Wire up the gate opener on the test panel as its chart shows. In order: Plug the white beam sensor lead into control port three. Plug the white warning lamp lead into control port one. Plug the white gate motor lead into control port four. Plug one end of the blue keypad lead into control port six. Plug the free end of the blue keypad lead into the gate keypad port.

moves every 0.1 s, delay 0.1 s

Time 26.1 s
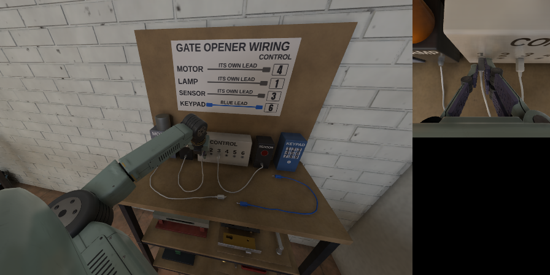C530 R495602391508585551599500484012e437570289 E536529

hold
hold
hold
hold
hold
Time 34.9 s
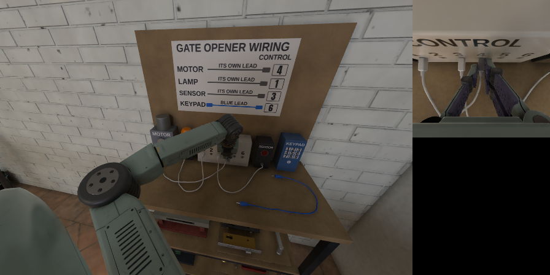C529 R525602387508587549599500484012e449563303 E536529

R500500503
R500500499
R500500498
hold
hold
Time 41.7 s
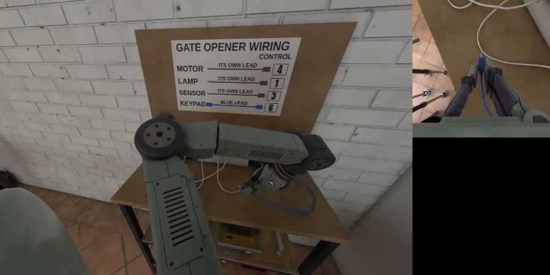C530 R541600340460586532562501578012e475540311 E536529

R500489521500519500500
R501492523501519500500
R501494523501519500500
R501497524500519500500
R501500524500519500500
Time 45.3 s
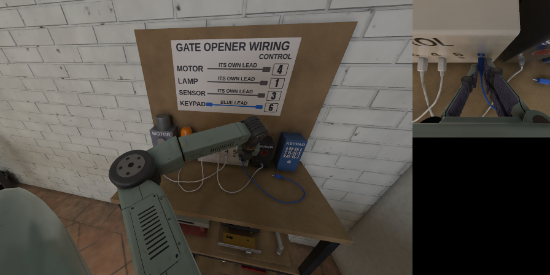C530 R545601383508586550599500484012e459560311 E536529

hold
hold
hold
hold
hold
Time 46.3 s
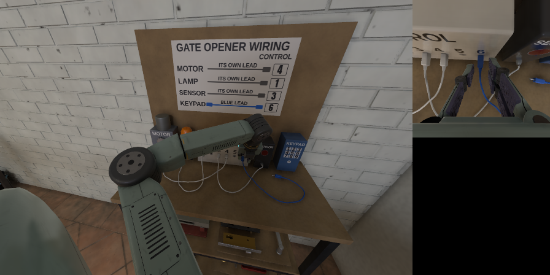C530 R546597379503586551600500493028e462556311 E536529

R523484481501481500500
R529488481500481500500
R532492482500481500500
R534495484500481501500
R535498485500481501500
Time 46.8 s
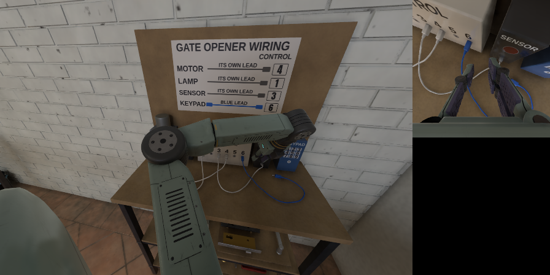C529 R562591370485585550596500529028e483545318 E536529

R536500486501480500500
R536503488501481500500
R536506490500481500500e554505509
R536509492500481500500
R534514496501482500500
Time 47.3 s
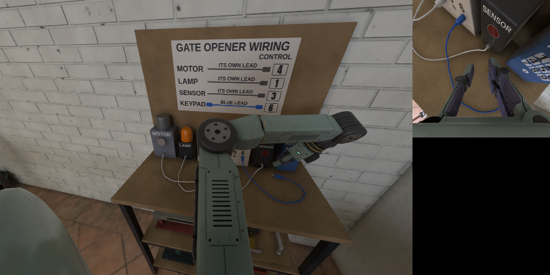C530 R582593364467585541579500562028e513545323 E536529

R532518500501481500500
R524520504501481501500
R515520507501482501500
R508516508501483500500
R503511506500486500500e517504496
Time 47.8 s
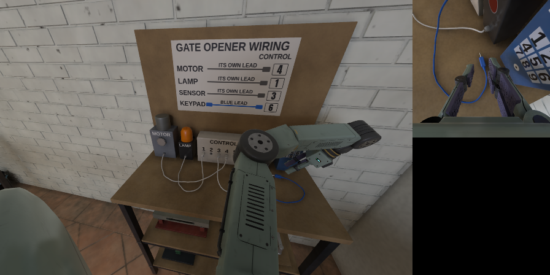C530 R593602366454584529555501584028e532552324 E536529

R500506504500490500500e510497495
hold
hold
hold
R496507503
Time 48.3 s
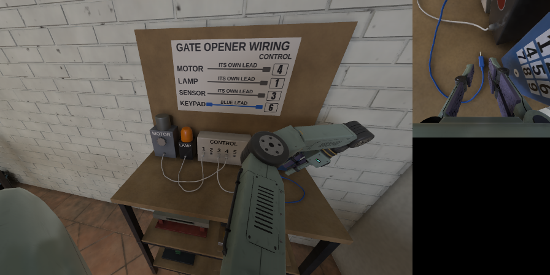C530 R593605367451584524544501590028e538553323 E536529

R491515506500499500500
R491520506
R494520504
R497515502
R499509501
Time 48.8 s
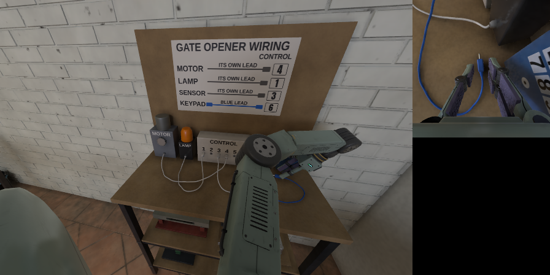C530 R589614369451584523543501590028e534556325 E536529

R500504500
hold
hold
R500501499500500500479
hold
hold
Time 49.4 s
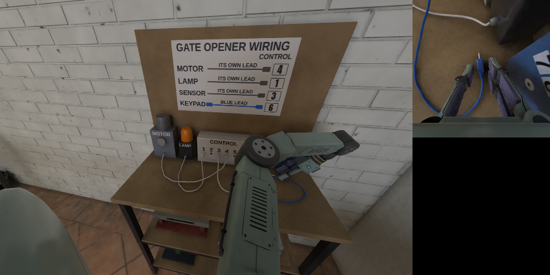C529 R589614369451584524543500590026e534557325 E536529

hold
hold
hold
hold
hold
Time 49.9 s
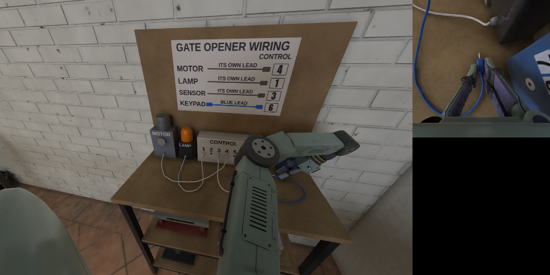C530 R589615369451584523543500590013e534557325 E536529

R500499500500501500500
R500497500500503500500
R500494501500508500500
R500490501500514500500
R500486500500518500500
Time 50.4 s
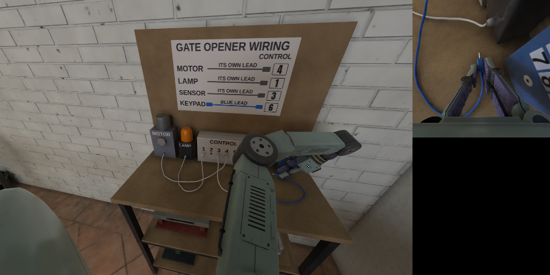C530 R589612369454584529554500584012e531554325 E536529

R501483498500519500500
R502482497500518500500
R502483496500518500500
R502484494499519500500
R502485493499519500500
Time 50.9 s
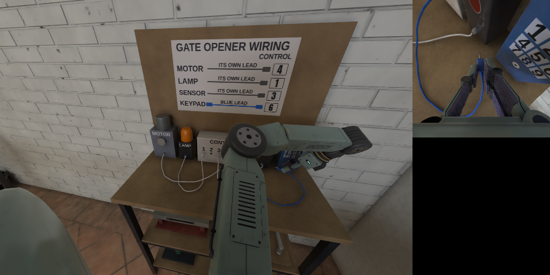C530 R590604368466584542578500563012e524548324 E536529

R504486491500519500500
R505488489500518500500e482501502
R506491487500518500500e483509505
R506495487499518500500
R508500490500518500500
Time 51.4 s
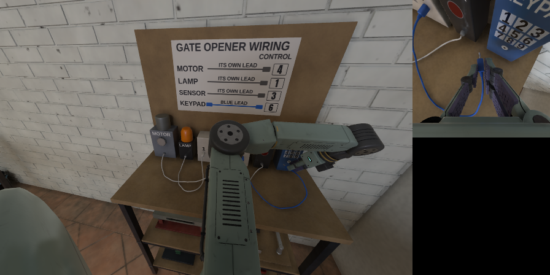C530 R593597361485584552596500528012e512546324 E536529

R509507495500519500500e487515507
R508510503499519500500e486525510
R506509511499519500500
R504505512500517499500
R503502509501515499500
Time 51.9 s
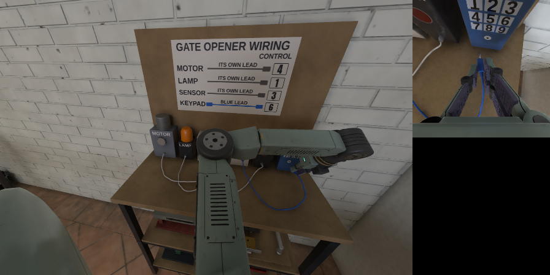C530 R597601363503585553600500493012e505553327 E536529

R502501506501510500500
R501500505500504500500
R501500504
hold
hold
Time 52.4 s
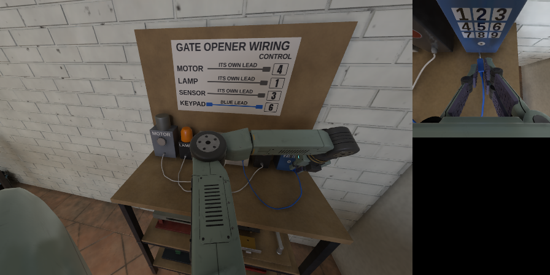C530 R598601366508584553599500484012e503555327 E536529

R500500500
hold
R500500503500503500500
R501500506500508500500
R501500508500509500500
R501500509
